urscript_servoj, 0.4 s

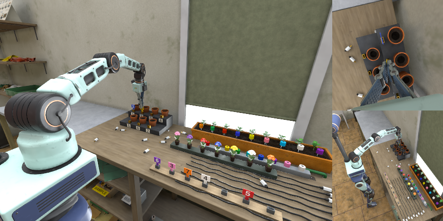R joints -18 67 -4 36 7 69 -77, 726 216 146, 11 8 -99, 99 1 11, 2. Torso joints 441. Base. Camera -149 -494 516, 82 46 -35, 49 -87 -1
servoj([-0.3055, 1.1746, -0.0772, 0.6368, 0.1287, 1.2079, -1.3412])
rq_move(252)
set_torso([0.441])
set_base([0.000, 0.000, 0.0000])

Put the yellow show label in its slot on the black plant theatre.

servoj([-0.3069, 1.1865, -0.0809, 0.6192, 0.1241, 1.2173, -1.3382])
rq_move(224)
set_base([0.000, 0.000, -0.0002])
